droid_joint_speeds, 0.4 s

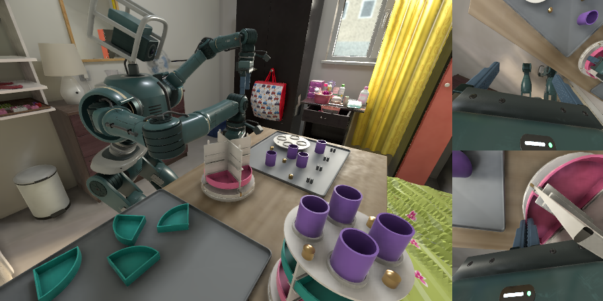R joints 94 35 -88 101 -86 93 -104, 454 -121 863, 1 1 -100, -16 -99 -1, 3. L joints 137 31 -115 84 -52 97 39, 460 170 1067, 0 0 -100, -12 -99 0, 110. Torso joints 258. Base. Camera 515 -791 1240, -13 88 -46, 99 15 2

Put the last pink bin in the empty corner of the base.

[0.00, 0.00, 0.00, 0.00, 0.00, 0.00, 0.00, 0.83, 0.00, 0.00, 0.00, 0.00, 0.00, 0.00, 0.00, 0.00, 0.000, 0.000, 0.000, 0.000]
